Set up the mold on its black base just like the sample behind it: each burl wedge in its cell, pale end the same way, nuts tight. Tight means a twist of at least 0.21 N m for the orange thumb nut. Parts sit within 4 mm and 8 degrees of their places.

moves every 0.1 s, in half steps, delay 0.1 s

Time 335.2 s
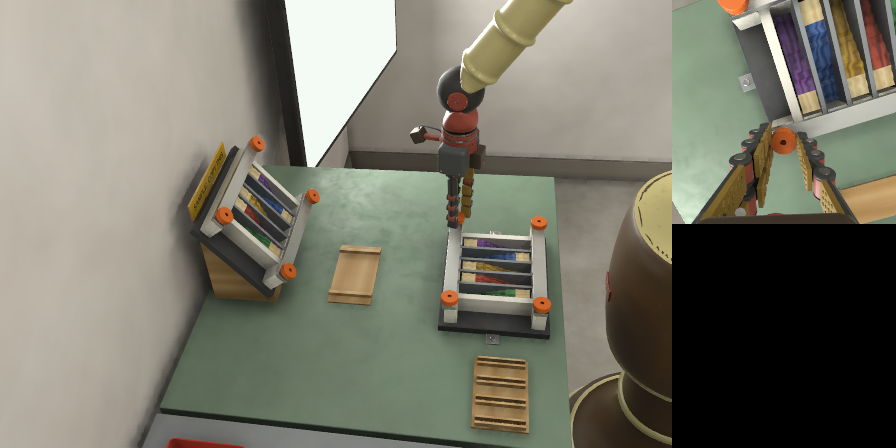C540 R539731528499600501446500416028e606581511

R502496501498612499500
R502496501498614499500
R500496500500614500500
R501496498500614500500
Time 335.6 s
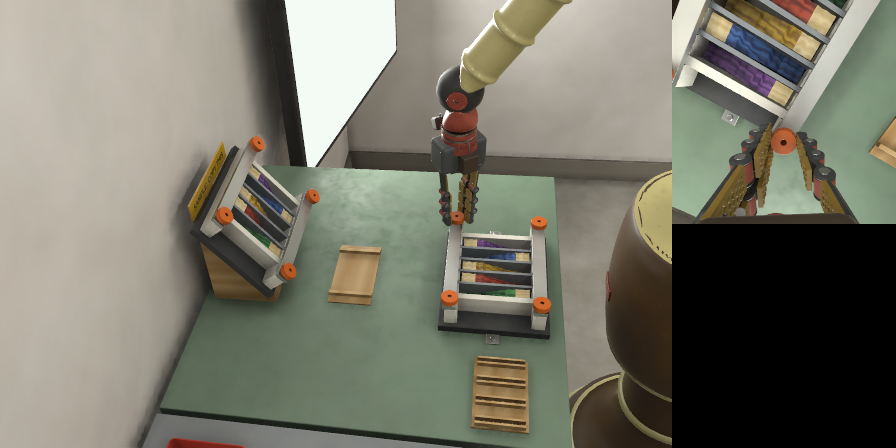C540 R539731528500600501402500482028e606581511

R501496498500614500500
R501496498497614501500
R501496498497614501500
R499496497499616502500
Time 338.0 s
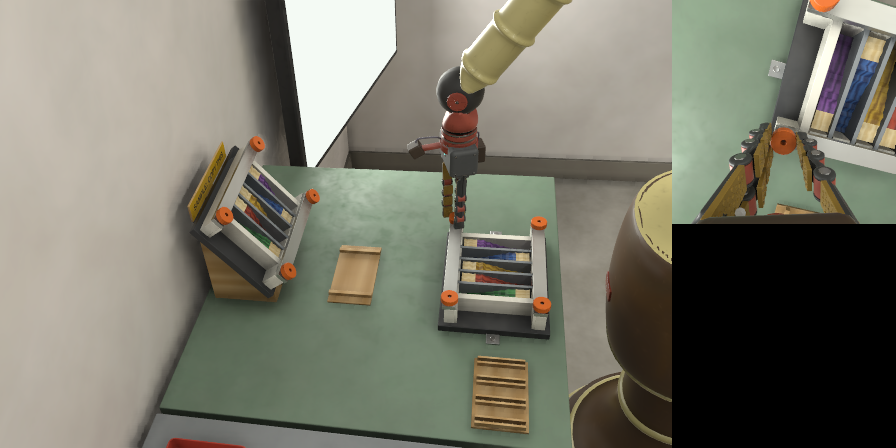C540 R539731527499600500505500400028e605581511

R502496501500516500500
hold
hold
R502498501500500500500
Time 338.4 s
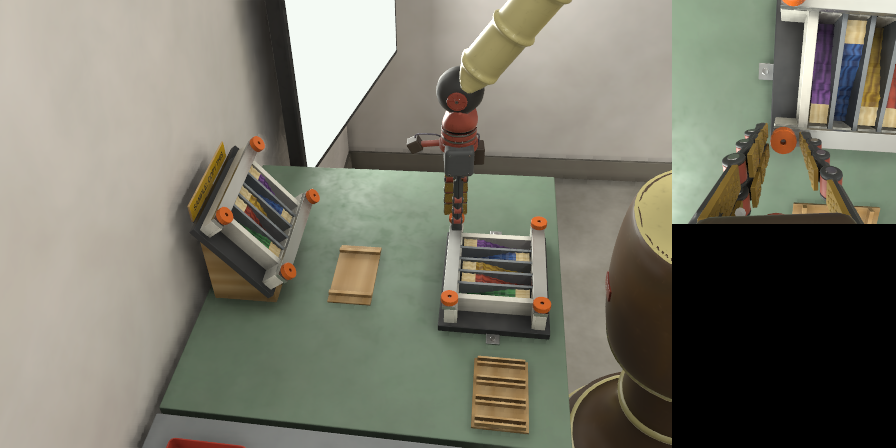C540 R539731527499600500493500400037e606581511

hold
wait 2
R504496501500454500500
R504496501500408500500
R504498501500388500500
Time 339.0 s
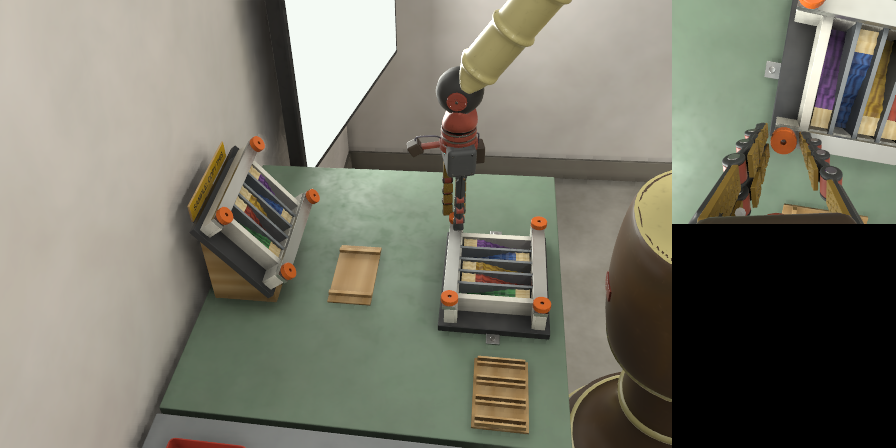C540 R539731527499600500525500403037e606581511

R502498501499386502500
R502498501499386502500
R504498501500386500500
R504498501500386500500
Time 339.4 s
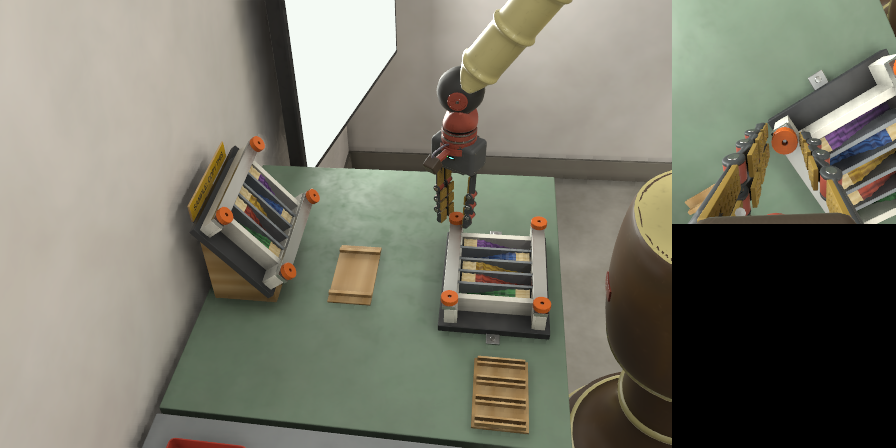C540 R540731528499600499588501453037e606581511

R504498501500386500500
R502498501502386501500
R502498501502386501500
R502496501500386500500
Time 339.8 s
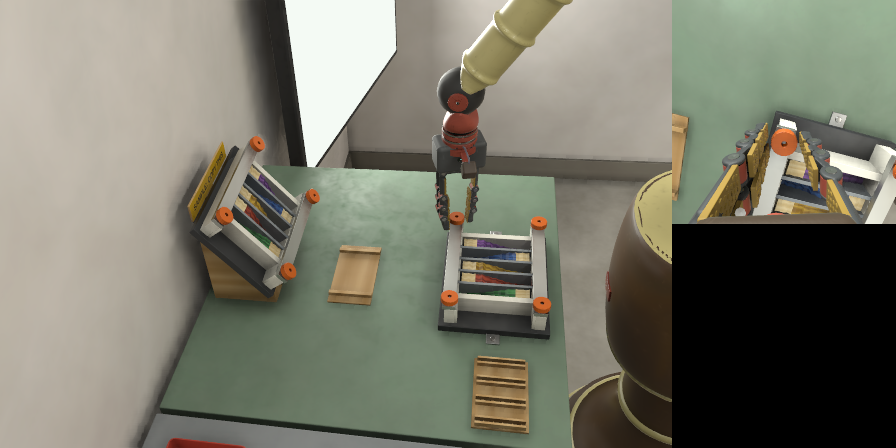C540 R540731528499600500594501533037e606581511

R502496501500386500500
R502496501500386500500
R502496501500386500500
R502496501500386500500
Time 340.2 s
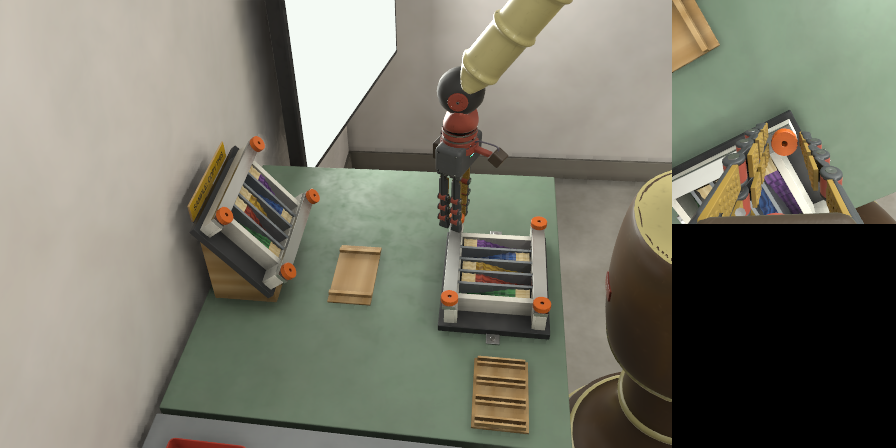C540 R540731528500600499539501592037e606581511

R502498501500386500500
R502498501500386500500
R503498499500386500500
R502496501502386501500
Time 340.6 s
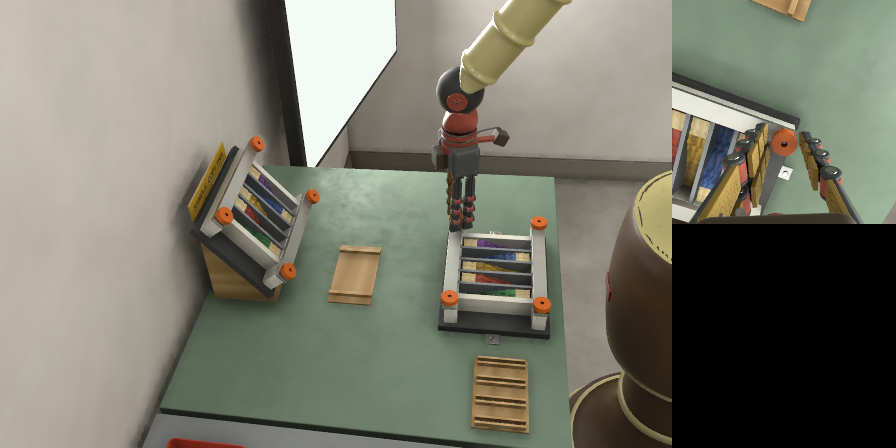C540 R539731528501600499458501591037e605581511

R502496501501386503500
R502496501499388502500
R502498501500388500500
R502498501500386500500
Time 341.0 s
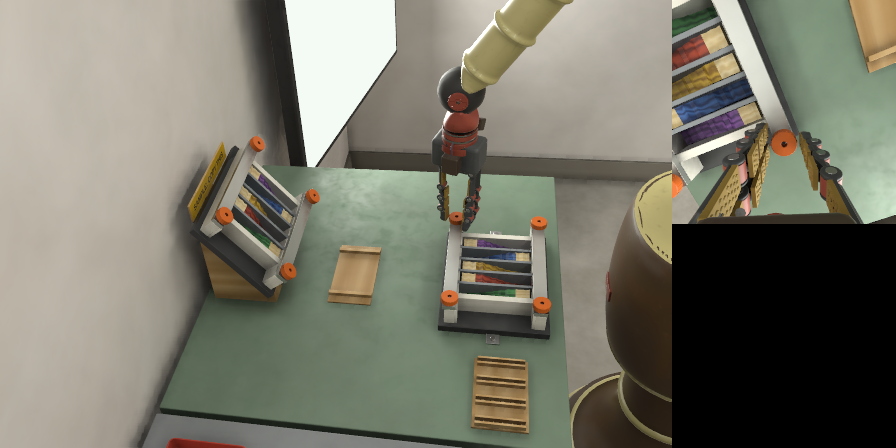C540 R539731528500600500405500531037e606581511

R502498501500386500500
R503496503502386501500
R503496503502386501500
R502496501500386500500
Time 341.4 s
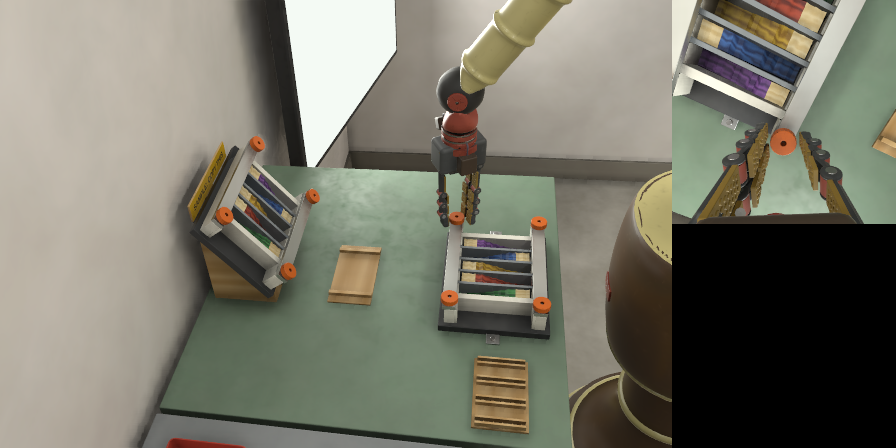C540 R539731528500600501408500460037e606581511

R503498499500392500487
R502498501500422500500
R502496501500458500500
R502496501500484500500
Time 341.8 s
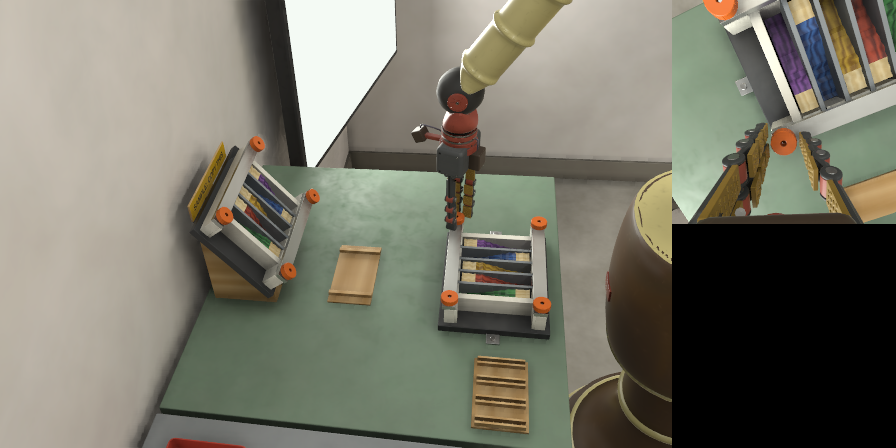C540 R539731528500600501454501411036e606581511

R502496501499494502500
hold
hold
hold
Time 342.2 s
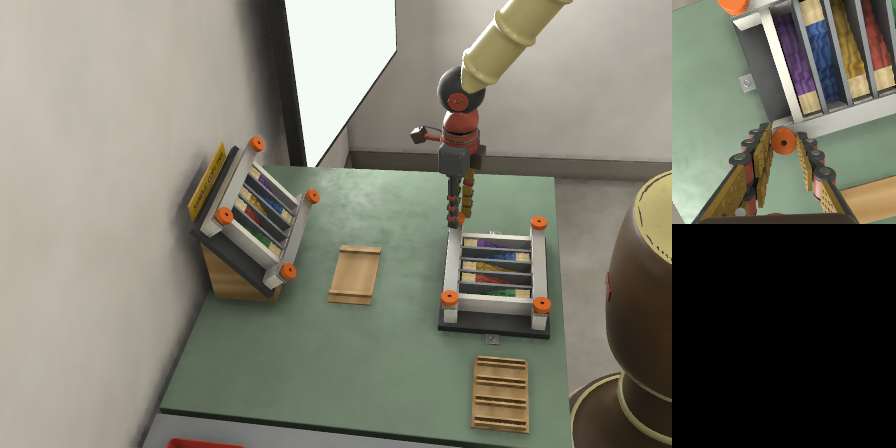C540 R539731528499600501456500410028e606581511

R502498501500500500494
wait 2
R502498501500546500500
R502498501498594499500
R502498501498614499500
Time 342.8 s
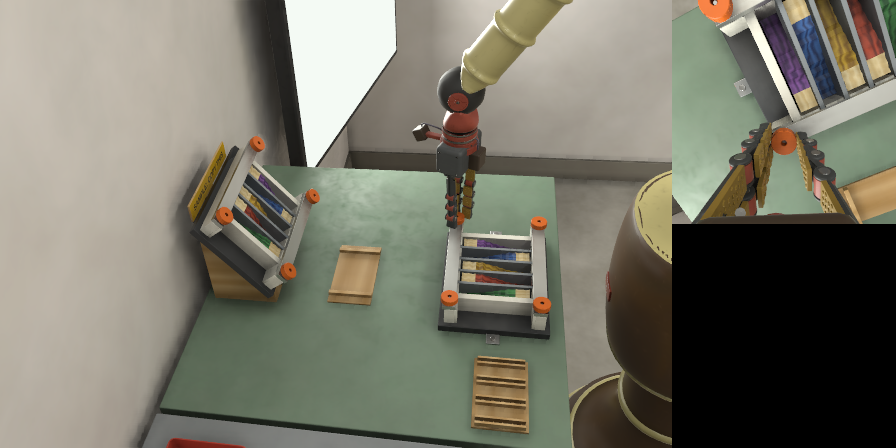C540 R539731528500600501430500429028e606581511

R502498501500614500500
R502496501500614500500
R502496501500614500500
R500498500500614500500
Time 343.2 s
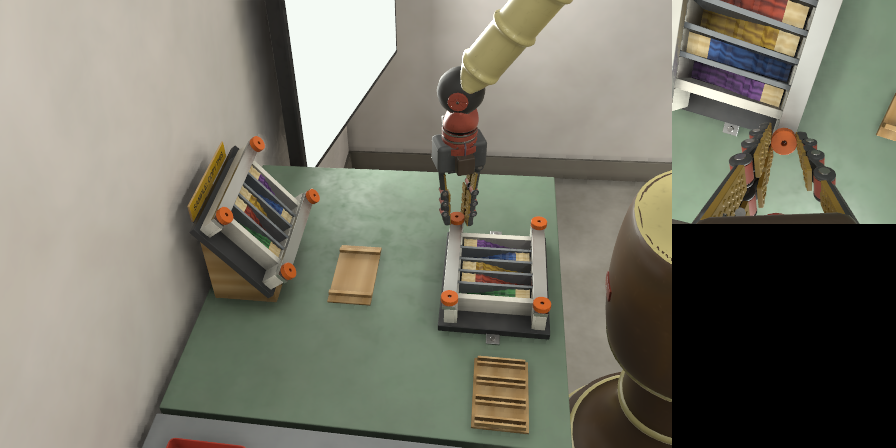C540 R539731528500600501400500504028e606581511

R500498500500614500500
R500498500499614502500
R500498500497614501500
R500498500497614501500
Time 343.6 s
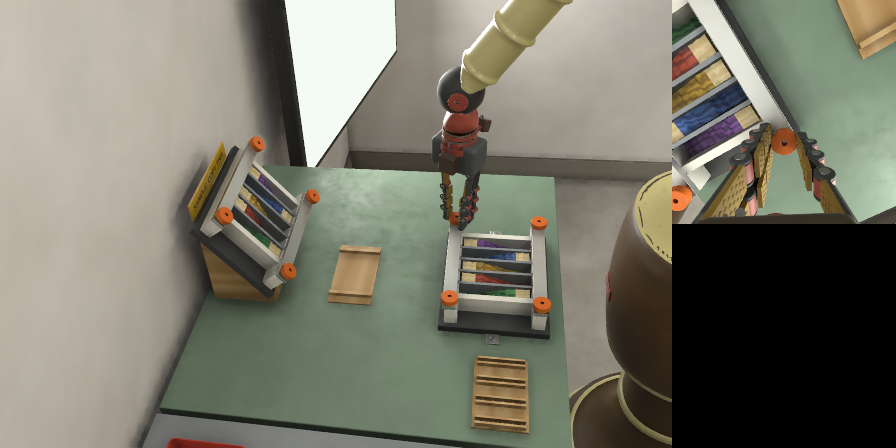C540 R540731529501600500435500576028e606581511

R500496500499614502500
R500496500500614500500
R499496502499614502500
R499498502499614502500
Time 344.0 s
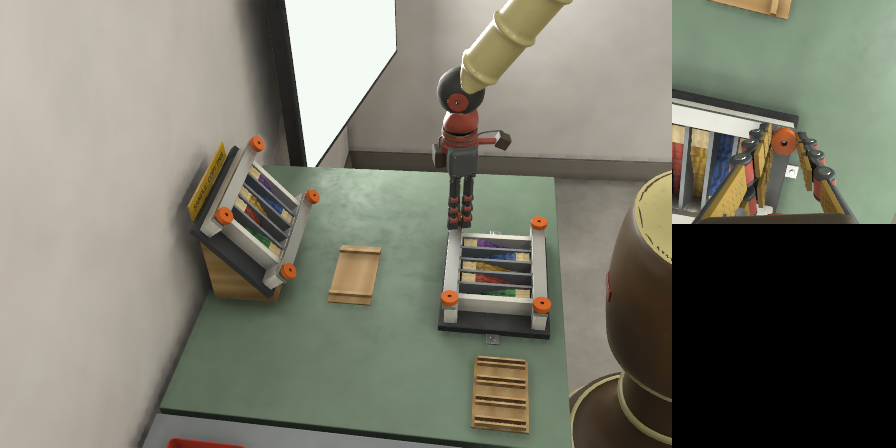C540 R540731529501600500502500600028e606581511

R499498502499614502500
R499498502499614502500
R501498503499614502500
R501498503499614502500
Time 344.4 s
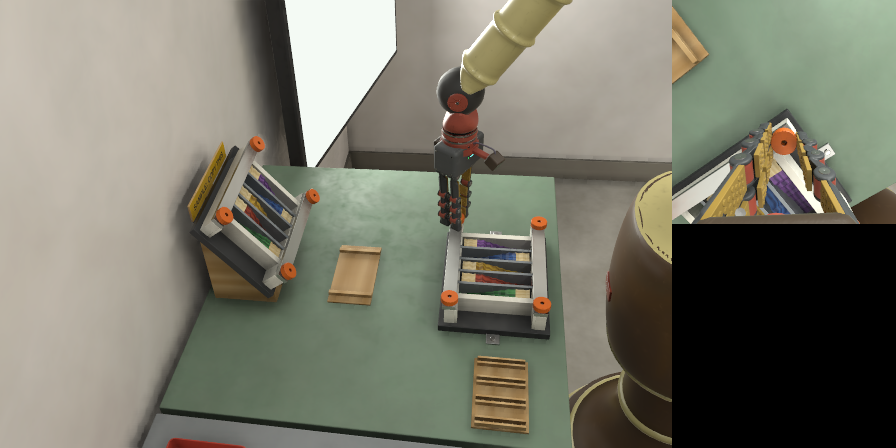C540 R540731528500600499582500558028e605581511

R501498503499614502500
R502498501499614502500
R502498501499614502500
R502498501499614502500
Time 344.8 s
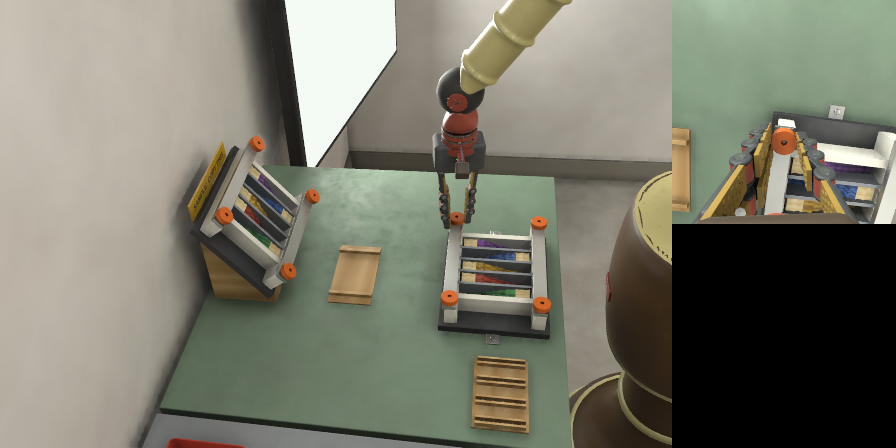C540 R540731528500600500598500479028e605581511

R502498501499614502500
R502498501499614502500
R502498501500614500500
R503498499500616500500
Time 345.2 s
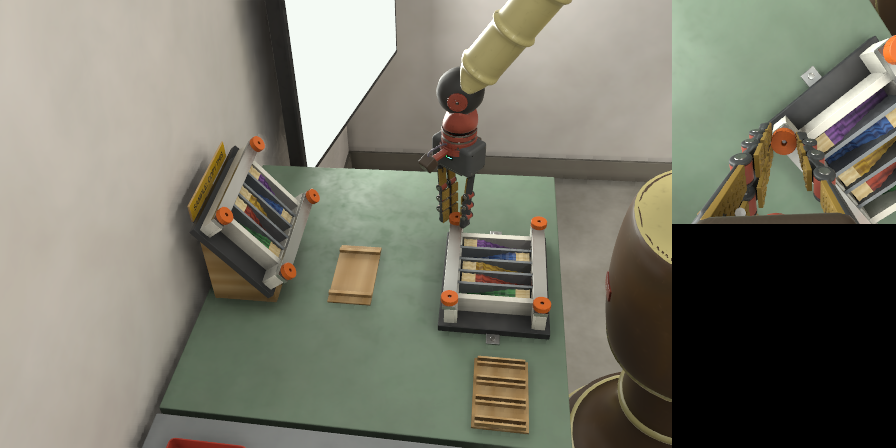C540 R540731527499600500550500414028e605581511

R503498499500610500515
R501498498500578500509
R501498498500542500500
R503498499500516500500
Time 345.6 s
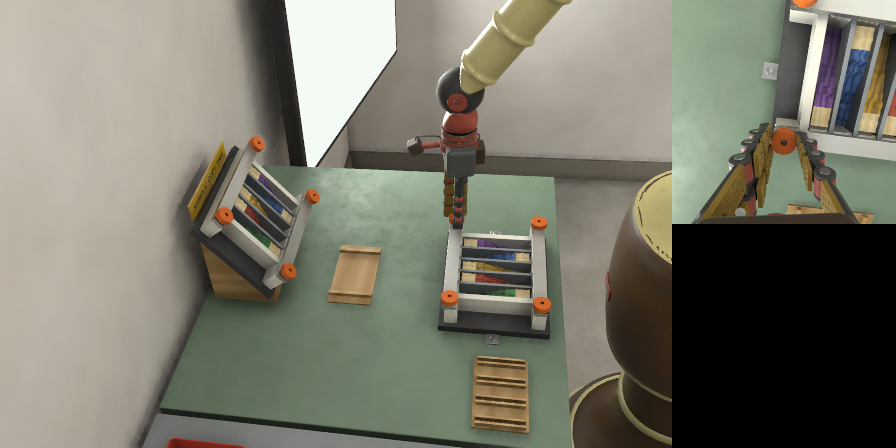C540 R539731527499600500495500400033e605581511

hold
hold
hold
hold
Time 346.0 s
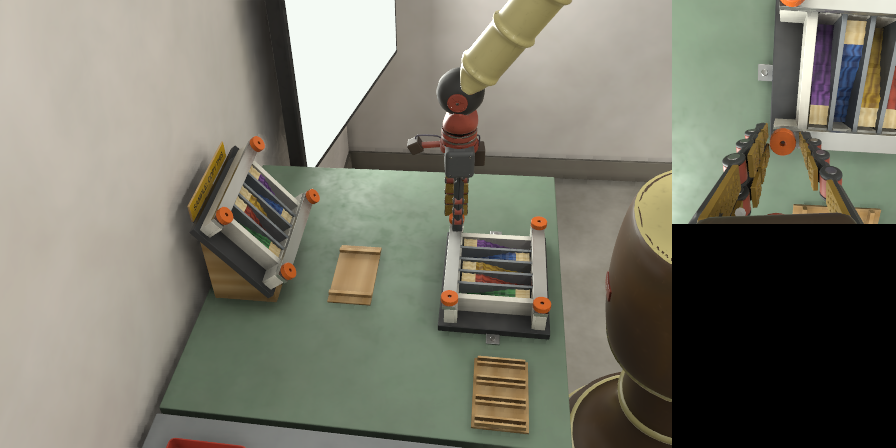C540 R539731527499600500493500400037e605581511

hold
R501496503499454502500
R501496503499408502500
R502496501500388500500
R502498501500386500500
